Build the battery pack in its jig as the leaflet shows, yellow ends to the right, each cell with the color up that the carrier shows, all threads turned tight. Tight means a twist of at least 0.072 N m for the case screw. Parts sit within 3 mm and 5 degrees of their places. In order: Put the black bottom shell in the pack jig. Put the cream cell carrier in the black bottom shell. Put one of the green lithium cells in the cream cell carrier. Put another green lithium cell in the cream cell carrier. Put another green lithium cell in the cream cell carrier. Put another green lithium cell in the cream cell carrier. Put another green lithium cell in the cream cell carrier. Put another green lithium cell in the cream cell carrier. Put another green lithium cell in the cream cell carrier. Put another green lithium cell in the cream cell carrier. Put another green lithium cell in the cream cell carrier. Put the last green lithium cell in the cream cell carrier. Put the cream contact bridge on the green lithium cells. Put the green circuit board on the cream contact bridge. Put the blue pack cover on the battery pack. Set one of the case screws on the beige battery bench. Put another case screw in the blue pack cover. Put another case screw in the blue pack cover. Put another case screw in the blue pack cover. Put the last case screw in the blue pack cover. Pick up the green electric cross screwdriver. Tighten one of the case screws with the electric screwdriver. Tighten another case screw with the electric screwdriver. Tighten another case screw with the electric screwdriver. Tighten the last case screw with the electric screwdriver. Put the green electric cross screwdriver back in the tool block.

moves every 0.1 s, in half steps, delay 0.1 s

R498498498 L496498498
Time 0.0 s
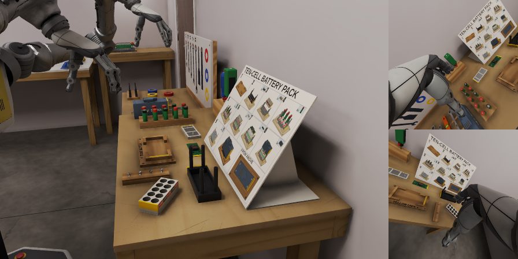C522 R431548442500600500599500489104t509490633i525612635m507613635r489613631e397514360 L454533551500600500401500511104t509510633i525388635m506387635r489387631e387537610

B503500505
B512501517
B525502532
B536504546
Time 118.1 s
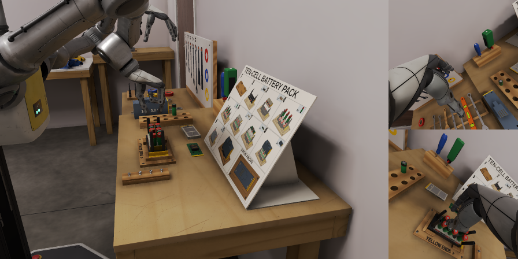C522 R460582501501600498596500526012t515530634i517572636m507546576r489545566e458491422 L457533598500600500402500478104t509510633i525388635m506387635r489387631e374537633

R519516609504484500500m499500502r500499503e508526582
R519516609504484500500m499501502e508534580
R519516609504484500500
R519516609504484498500
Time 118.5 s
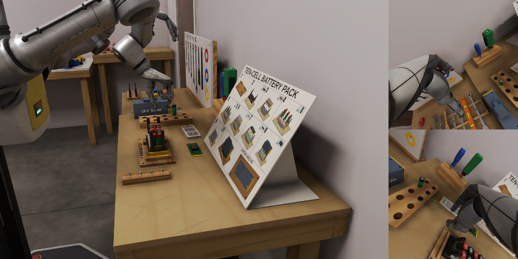C522 R465586527500600498592501538014t515529634i517572636m506547579r489543571e461499443 L457533598500600500402500478104t509510633i525388635m506387635r489387631e375537633

R519516609504484498500
R519516609504484500500
R519516607504484500500
R516514591504486498500
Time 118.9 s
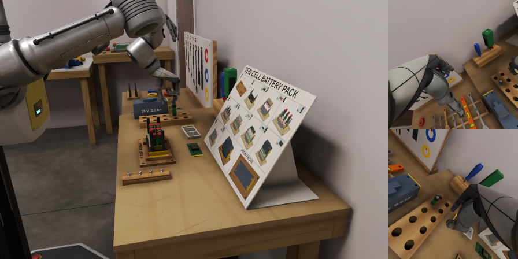C522 R469590550499600499587501548014t515529634i517572636m506547580r489543571e460508459 L457533598500600500402500478104t509510633i525388635m506387635r489387631e375537633

R513510569502490498500
R506504536
R501500512
hold
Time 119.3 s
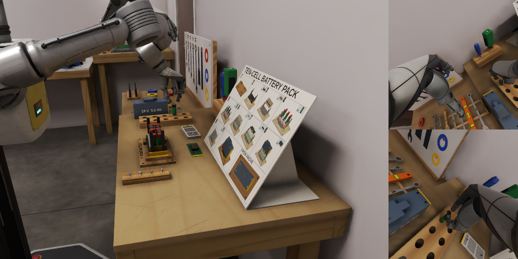C522 R472592563499600499584501553014t515529634i517572636m506547580r489543571e458512466 L457533598500600500402500478104t509510633i525388635m506387635r489387631e375537633

hold
R498512498
R498524498502500500500
R498526498
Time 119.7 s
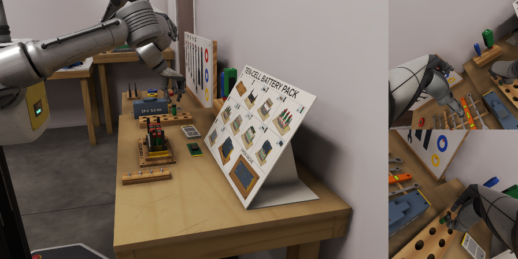C522 R472592563500600500585500553014t515529634i517572636m506547580r489543571e458513467 L457533598500600500402500478104t509510633i525388635m506387635r489387631e375537633

R498520496
hold
R498502496
hold
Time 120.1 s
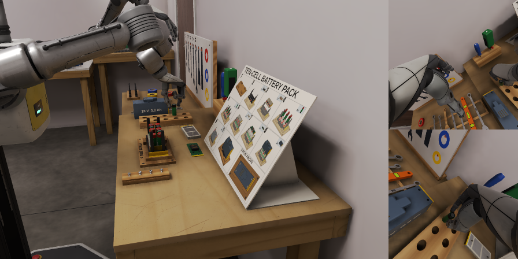C522 R472597563500600500584500553014t515529634i517572636m506547580r489543571e459515467 L457533598500600500402500478104t509510633i525388635m506387635r489387631e375537633

hold
Rt500503501i499496500
Rt501506501i500494500
Rt501504500i500494500
Rt501506500i501493500
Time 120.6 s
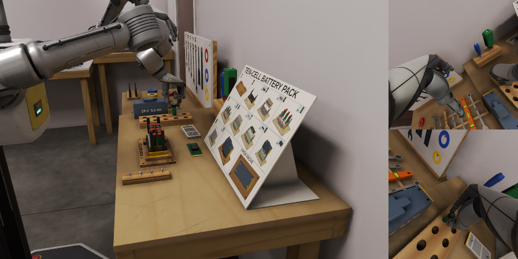C522 R472597563500600500585500553007t516534635i517567636m506547580r489543571e459515467 L457533598500600500402500478104t509510633i525388635m506387635r489387631e375537633

Rt500504499i500496499
Rt501511497i501490497m500500498r500500498
Rt501517494i502485494m501500496r500500497
Rt502516494r500500497
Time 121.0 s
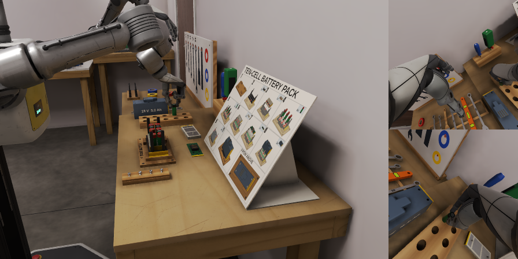C522 R472597563500600500585500553005t516535634i517565636m506548579r489543570e459515467 L457533598500600500402500478104t509510633i525388635m506387635r489387631e375537633

R498496498t502516495i503484494m500500497r500500497
R498490498t501517495m500500497r500500497
R498480498t501517495i503484494m500500497r500500497
R498468496t501517495m500500497r500501497
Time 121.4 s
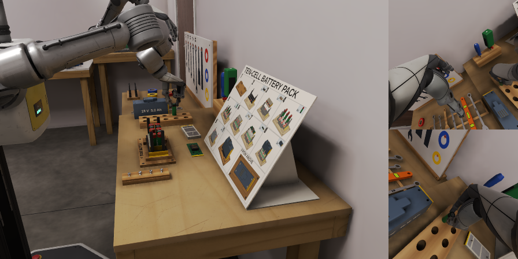C522 R472595563500600500584500554004t516536634i517565636m507548574r489543566e458514467 L457533598500600500402500478104t509510633i525388635m506387635r489387631e375537633

R497460486t501517495m500500497r500501497
R493456468500502500500t500512496i501489496m500500497r500501497
R491454444500506500500t500507498i500493498m500500497r500501497
R488452419500510500500t501508498i501492498m500500497
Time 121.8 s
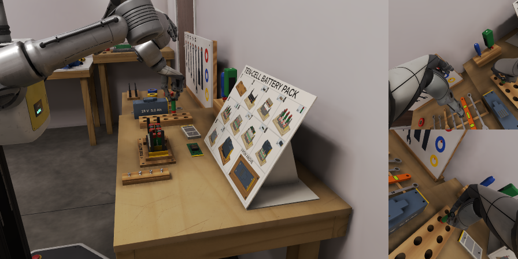C522 R471587557500600501585500552005t516536634i517565635m507548571r489545562e459508461 L457533598500600499402500478104t509510633i525388635m506387635r489387631e375537633

R486452403500512500500t501510497i502490497m500501497r500501499
R484454399500512500500t501512497i502488496r500502499
R485458397498512502500t501514496i502486495
R485460397498512502500t501515495i502485494
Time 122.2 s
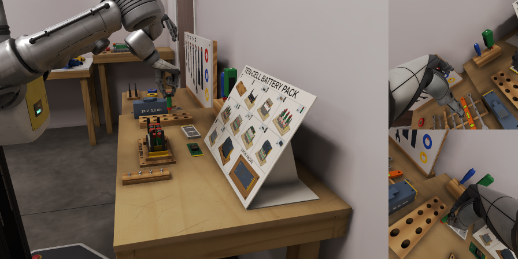C522 R468578537501600502590499544005t516535634i517565635m507549568r489547560e460498444 L457533598500600499402500478104t509510633i525388635m506387635r489387631e375537633

R485464397498512502500t501517494i502484494e492460420
R485468395498512500500t501517494
R485472393498514500500t501517494i503484494
R485476391498514502500t501517494
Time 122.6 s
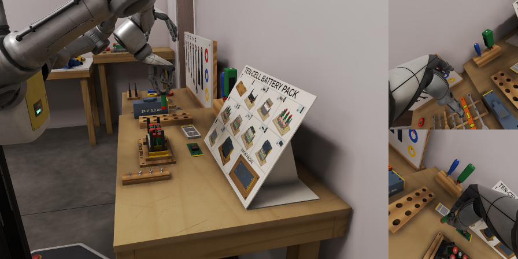C522 R465571516501600502593499536005t516536634i517564635m507549568r489547560e458490426 L457533598500600499402500478104t509510633i525388635m506387635r489387631e374537633

R485480391498514502500t501517494
R483484391498512502500t501517495
R483490391498512502500t501517495e474490407
R485496393498512502500t501517495e470494409
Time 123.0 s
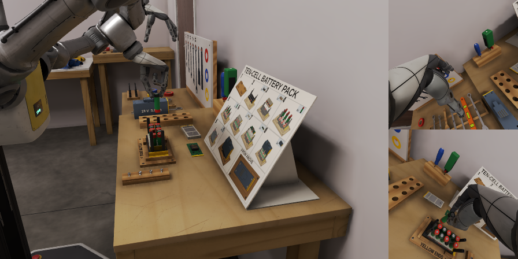C522 R462568494500600502596499528005t516536634i518564635m507549568r489547560e453487406 L457533598500600499402500478104t509510633i525388635m506387635r489387631e374537633

R486508407498512500500t501517494
R491522436498508500500t501517494
R496540464t501517494
R497556484498502502500t501514495i502486495
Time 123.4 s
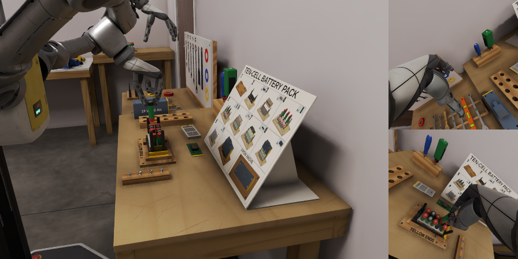C522 R460572480500600501597499522005t516536634i518564635m507549568r489547560e450489394 L457533598500600500402500478104t509510633i525388635m506387635r489387631e374537633

R498564496t500509498i501491498
R498564498t500507498i500493498
R496548498t501508498i501492498
R496522498t500508498i501492497
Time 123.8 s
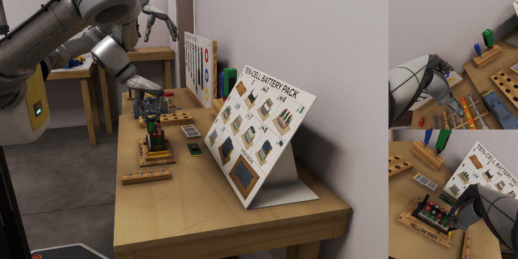C522 R460585479500600501598500522006t516535634i517565636m507549568r489547560e456495398 L457533598500600500402500478104t509510633i525388635m506387635r489387631e374537633

R498504498t500508498
Rt500508498
Rt500508498i501493498m500500501r500499501
R498500498500500498500t500508498
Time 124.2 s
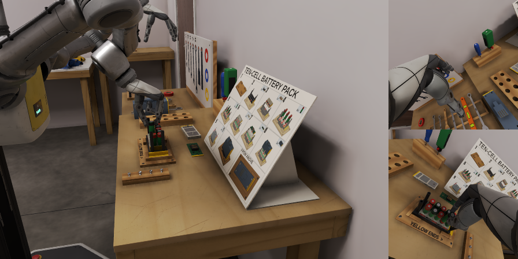C522 R460586479500600501598500522006t516535634i517565635m507549568r489547560e456496399 L457533598500600500402500478104t509510633i525388635m506387635r489387631e374537633

R498506498498500498500
R498514498496500498500e507502518
R498522498
R498520498
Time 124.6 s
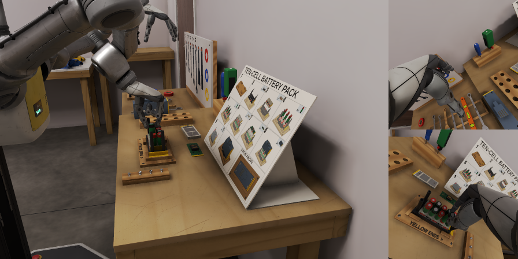C522 R460589479501600499598499522006t516535634i517565635m507549569r489546561e457496402 L457533598500600500402500478104t509510633i525388635m506387635r489387631e374537633

R498512498
hold
Rt500509498i501492498
Rt500510497i501491497m500500499
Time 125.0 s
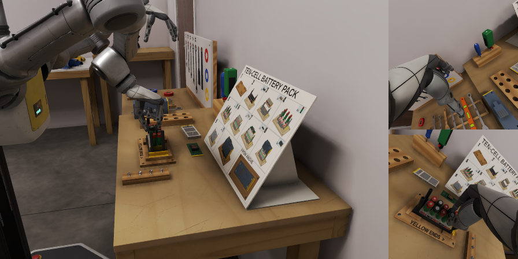C522 R460590480501600499598499522006t516535634i517565635m507549569r489546561e458497402 L457533598500600500402500478104t509510633i525388635m506387635r489387631e374537633

Rt500510497r500501499
Rt501511497i502489497
Rt501511497
Rt500506499i501495499
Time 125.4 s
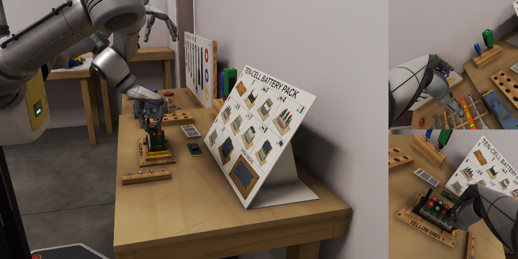C522 R460590480501600499598499522005t516535634i517565635m507549568r489547560e458497402 L457533598500600500402500478104t509510633i525388635m506387635r489387631e374537633

Rt500501500i499500500r500499501
Rt500499500i499501500
hold
Rt500499500i500501500
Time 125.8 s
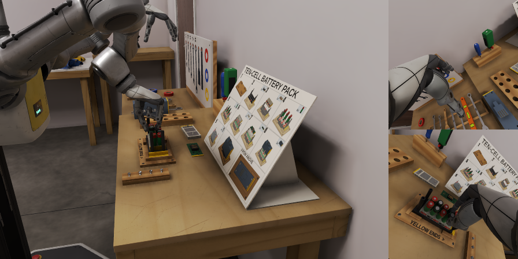C522 R460590480501600499598499522008t516533635i517565636m507549568r489546561e458497402 L457533598500600500402500478104t509510633i525388635m506387635r489387631e374537633

Ri500502500
Rt499496499i499506499
Ri499507499
Ri499507500
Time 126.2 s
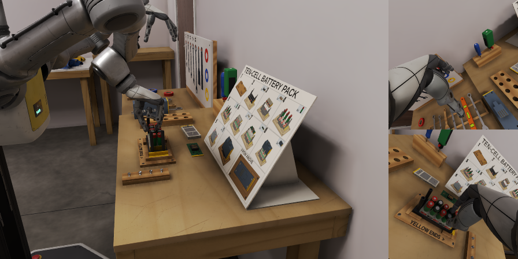C522 R460590479501600499598499522013t515530634i516569634m507549568r489546561e458497402 L457533598500600500402500478104t509510633i525388635m506387635r489387631e374537633

Rt500499500
R500488496
R500470496
R503460480500504500500i500499500m500499504r500499503
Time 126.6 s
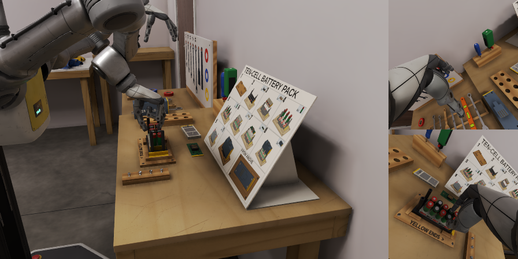C522 R460588479501600499598499522016t515529634i516573635m507549568r489546561e457496401 L457533598500600500402500478104t509510633i525388635m506387635r489387631e374537633

R508462454500510500500m500498507r500499506
R517470427502516500500m500499509r500498507
R522478405502520500500m500500505r500499506e452498404
R527480395500522500500m499501504r500499504e442502399
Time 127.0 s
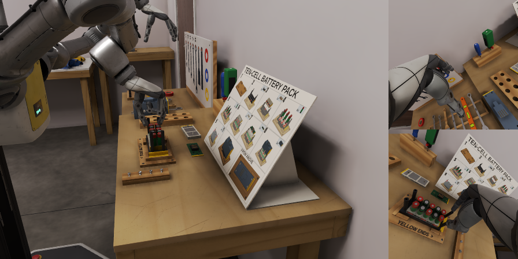C522 R464582466501600500599499512014t515529634i516572635m507547576r489544568e449494385 L457533598500600499402500478104t509510633i525388635m506387635r489387631e374537633

R527480393500524500500e436508399
R525480393500524500500m500500502r500500502e432516403
R525480395500522500500m500500502r500500501e428518409
R527482393498522500500m500500502e428522417
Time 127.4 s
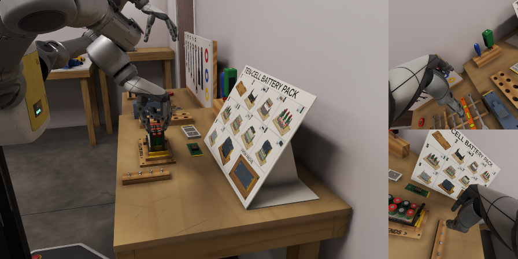C522 R470578444500600500600500495014t515529634i516572635m507547578r489544571e434496364 L457533598500600499402500478104t509510633i525388635m506387635r489387631e374537633

R527482393498524500500m500500502e427524427
R527480395500524500500e427526435
R525480397500524500500e428526443
R524482405500520498500
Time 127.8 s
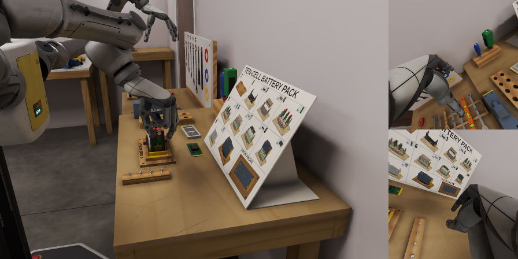C522 R475574422500600501598500478014t515529634i516572635m507547580r489544571e417502349 L457533598500600500402500478104t509510633i525388635m506387635r489387631e374537633

R519486423500516498500
R512490448498512500500
R505494476
hold
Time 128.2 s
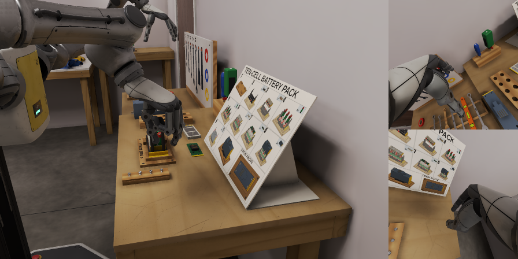C522 R478572410500600500595500470014t515529634i516572635m507547580r489544571e410505344 L457533598500600500402500478104t509510633i525388635m506387635r489387631e375537633

hold
hold
hold
hold
R498498502
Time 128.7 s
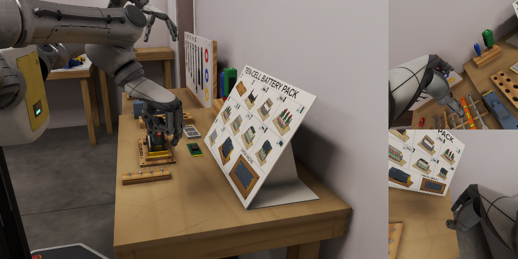C522 R478572410500600500595500470014t515529634i516572635m507547580r489544571e410505344 L457533598500600500402500478104t509510633i525388635m506387635r489387631e375537633

hold
hold
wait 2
L500494500502500498500
L506486500504502492500
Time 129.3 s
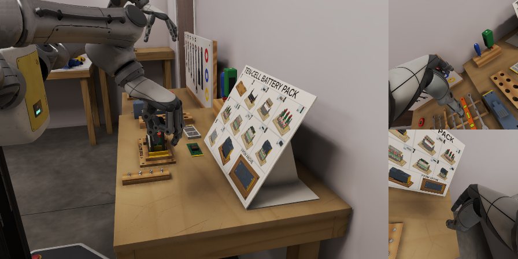C522 R478572411500600500595500470014t515529634i516572635m507547580r489544571e410505344 L457533598500600500402500478104t509510633i525388635m506387635r489387631e375537633

R498498500 L512476499507504488500
L518466499511504484500
L522458499513506479500
L526446497517508473500e510490496
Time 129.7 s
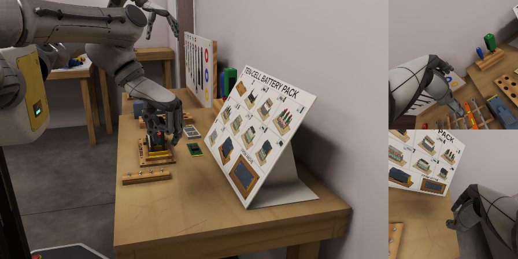C522 R478572411500600500595500470014t515529634i516572635m507547580r489544571e410505344 L461528598509599506402510481104t509510633i525388635m506387635r489387631e377536632

L530436495521510469500e510486496
L534428492526512465500e514486495
L539426486532516461500e514490495
L545432480538522460500e516500495
